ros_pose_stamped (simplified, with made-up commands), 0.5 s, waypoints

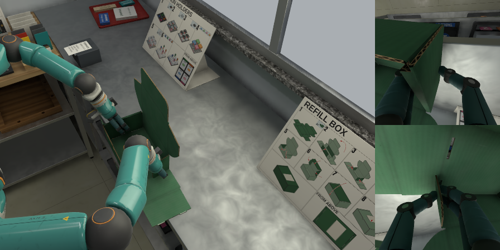R 608 -119 42, 34 22 -91, -17 97 17, 0, tips 0 -6 143, 12 8 147, -12 8 147. L 589 127 38, 35 -24 -91, 10 97 -22, 4, tips 0 9 143, 12 -12 146, -12 -13 147. Base. Camera 333 -738 948, 37 59 -72, 84 -54 0
right_pose: {position: {x: 0.6082, y: -0.1192, z: 0.0423}, orientation: {x: -0.069, y: 0.976, z: 0.099, w: 0.182}}
right_gripper: {position: 0.0000}
right_thumb: {thumb_x: 0.0000, thumb_y: -0.0062, thumb_z: 0.1433}
right_index: {index_x: 0.0115, index_y: 0.0077, index_z: 0.1466}
right_middle: {middle_x: -0.0115, middle_y: 0.0078, middle_z: 0.1467}
left_pose: {position: {x: 0.5893, y: 0.1273, z: 0.0381}, orientation: {x: 0.031, y: 0.976, z: -0.117, w: 0.183}}
left_gripper: {position: 0.0038}
left_thumb: {thumb_x: 0.0000, thumb_y: 0.0088, thumb_z: 0.1432}
left_index: {index_x: 0.0115, index_y: -0.0116, index_z: 0.1460}
left_middle: {middle_x: -0.0115, middle_y: -0.0127, middle_z: 0.1468}
base: {forward: 0.0000, left: 0.0000, turn_left: 0.000}

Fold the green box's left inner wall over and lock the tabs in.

right_pose: {position: {x: 0.6148, y: -0.1189, z: 0.0420}, orientation: {x: -0.113, y: 0.971, z: 0.109, w: 0.178}}
right_gripper: {position: 0.0001}
right_thumb: {thumb_x: 0.0000, thumb_y: 0.0099, thumb_z: 0.1347}
right_index: {index_x: 0.0115, index_y: -0.0062, index_z: 0.1405}
right_middle: {middle_x: -0.0115, middle_y: -0.0113, middle_z: 0.1370}
left_pose: {position: {x: 0.5740, y: 0.1241, z: 0.0391}, orientation: {x: -0.014, y: 0.978, z: -0.084, w: 0.189}}
left_gripper: {position: 0.0000}
left_thumb: {thumb_x: 0.0000, thumb_y: -0.0062, thumb_z: 0.1352}
left_index: {index_x: 0.0115, index_y: 0.0015, index_z: 0.1403}
left_middle: {middle_x: -0.0115, middle_y: 0.0023, middle_z: 0.1398}
